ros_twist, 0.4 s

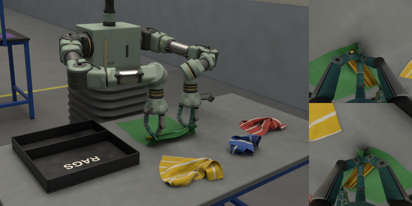R 553 -109 53, 9 -1 -100, -100 3 -9, 2, tips 0 -3 147, 8 8 147, -11 6 143. L 558 67 47, 8 0 -100, 100 -4 8, 3, tips 0 1 146, 9 -9 146, -12 -7 142. Base. Camera 1557 -945 655, -73 59 -34, 62 78 4

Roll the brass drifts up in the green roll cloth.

right_twist: {linear: {x: 0.000, y: 0.000, z: 0.000}, angular: {x: 0.00, y: 0.00, z: 0.00}}
right_gripper: {position: 0.025}
right_thumb: {thumb_x: 0.000, thumb_y: 0.000, thumb_z: 0.000}
right_index: {index_x: 0.000, index_y: 0.000, index_z: 0.000}
right_middle: {middle_x: 0.000, middle_y: 0.000, middle_z: 0.000}
left_twist: {linear: {x: 0.000, y: 0.000, z: 0.000}, angular: {x: 0.00, y: 0.00, z: 0.00}}
left_gripper: {position: 0.021}
left_thumb: {thumb_x: 0.000, thumb_y: 0.000, thumb_z: 0.000}
left_index: {index_x: 0.000, index_y: 0.000, index_z: 0.000}
left_middle: {middle_x: 0.000, middle_y: 0.000, middle_z: 0.000}
cmd_vel: {linear: {x: 0.000, y: 0.000}, angular: {z: 0.000}}
